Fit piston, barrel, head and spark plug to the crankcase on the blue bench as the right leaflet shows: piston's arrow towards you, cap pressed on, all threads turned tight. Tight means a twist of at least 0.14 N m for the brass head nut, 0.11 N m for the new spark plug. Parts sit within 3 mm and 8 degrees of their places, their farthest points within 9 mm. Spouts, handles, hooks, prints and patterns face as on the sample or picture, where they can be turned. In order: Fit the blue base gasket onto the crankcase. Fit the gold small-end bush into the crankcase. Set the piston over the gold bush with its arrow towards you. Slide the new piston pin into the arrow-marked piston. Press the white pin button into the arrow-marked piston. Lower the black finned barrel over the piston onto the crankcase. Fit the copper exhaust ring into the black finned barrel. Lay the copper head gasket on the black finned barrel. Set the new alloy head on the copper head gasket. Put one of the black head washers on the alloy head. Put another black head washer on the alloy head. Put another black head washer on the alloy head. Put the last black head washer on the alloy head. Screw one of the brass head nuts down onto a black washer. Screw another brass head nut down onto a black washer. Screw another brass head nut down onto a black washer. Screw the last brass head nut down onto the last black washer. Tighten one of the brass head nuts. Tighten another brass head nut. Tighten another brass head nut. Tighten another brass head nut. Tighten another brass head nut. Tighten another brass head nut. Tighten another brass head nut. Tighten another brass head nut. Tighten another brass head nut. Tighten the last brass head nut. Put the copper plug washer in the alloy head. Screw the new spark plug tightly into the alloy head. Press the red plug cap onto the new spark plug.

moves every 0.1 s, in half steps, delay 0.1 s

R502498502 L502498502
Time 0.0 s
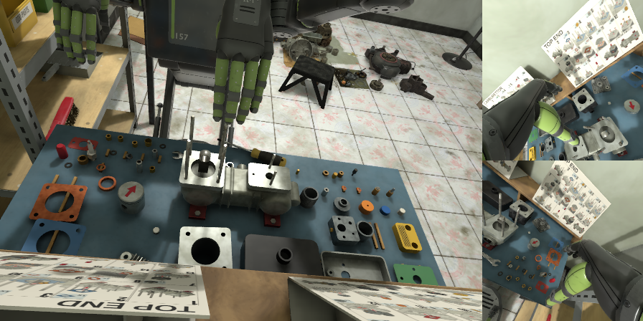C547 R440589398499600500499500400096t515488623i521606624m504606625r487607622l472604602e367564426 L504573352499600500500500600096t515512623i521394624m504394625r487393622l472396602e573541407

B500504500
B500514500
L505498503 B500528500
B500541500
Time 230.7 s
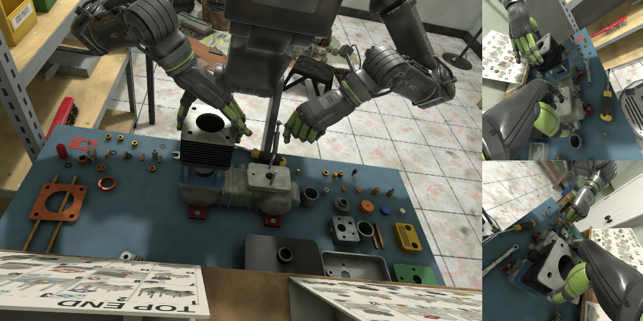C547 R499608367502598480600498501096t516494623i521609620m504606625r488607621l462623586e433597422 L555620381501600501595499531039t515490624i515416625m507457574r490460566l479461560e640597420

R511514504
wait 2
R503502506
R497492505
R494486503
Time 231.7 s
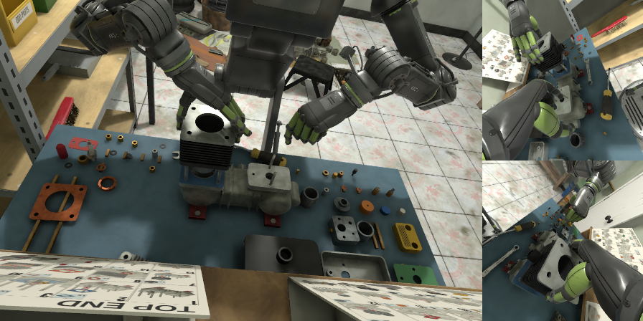C547 R499608367502598481600498502096t517495624i521609620m504607626r488607621l462623586e432597422 L556620380500600501595499531039t515490624i515416625m507457574r490460566l479461560e640598420

R511498504
R511502504
R511508504
R511512504
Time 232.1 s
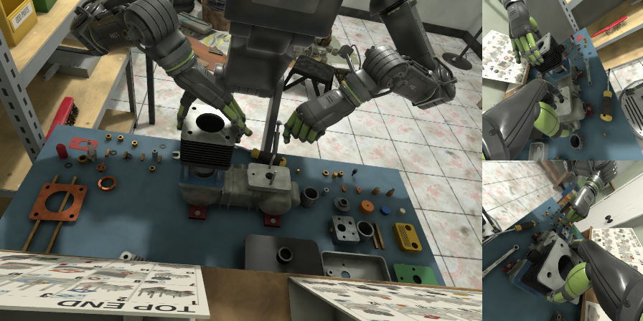C547 R499608367502598480600498501096t516495624i521609620m504607626r488607621l462623586e432597422 L555620380501600501595499531039t515490624i515416625m507457574r490460566l479461560e640597420

R511514504
hold
hold
hold
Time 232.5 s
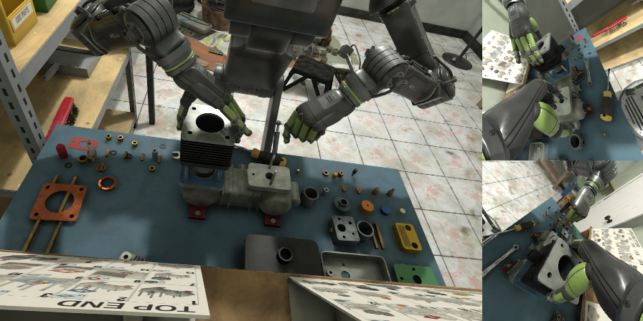C547 R499608367502598480600498501096t516494623i521609620m504606626r488607621l462623586e432597422 L555620381501600501595499531039t515490624i515416625m507457574r490460566l479461560e640598420

R509502502
R505490503
R507492503
R511496504
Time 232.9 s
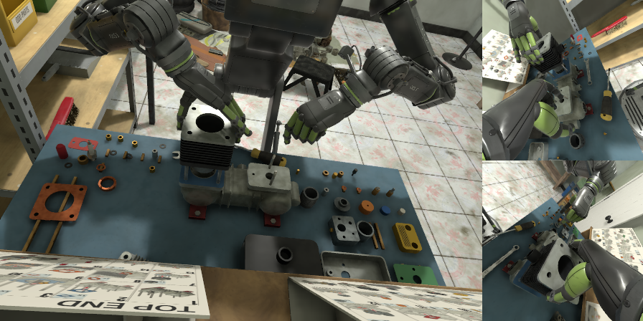C547 R499608367502598481600498502096t517495624i521609620m504606626r488606621l462623586e432597422 L555620380500600501595499531039t515490624i515416625m507457574r490460566l479461560e640598420

R511502504
R513508504
R513512504
R513516504
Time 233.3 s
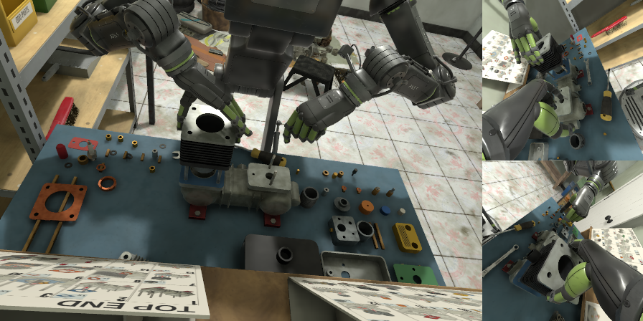C547 R499608367502598480600498501096t517494623i521609620m504606626r488606621l462623586e433597422 L555620381501600500595499531039t515490624i515416625m507457574r490460566l479461560e640597420

hold
hold
hold
R505502503
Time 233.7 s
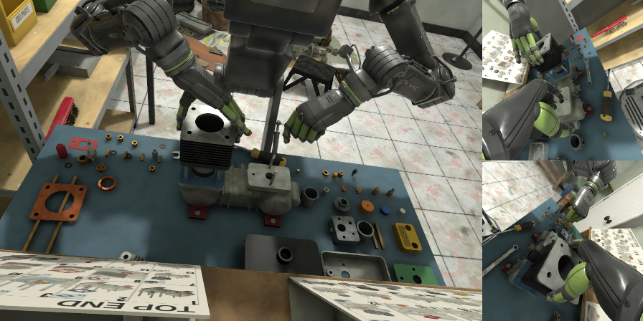C547 R499608367503598480600497502096t517494623i521609620m504606626r488606621l462623586e432597422 L555620381501600501595499531039t515490624i515416625m507457574r490460566l479461560e640597420

R496492503
R494486503
R494484503
R501486504
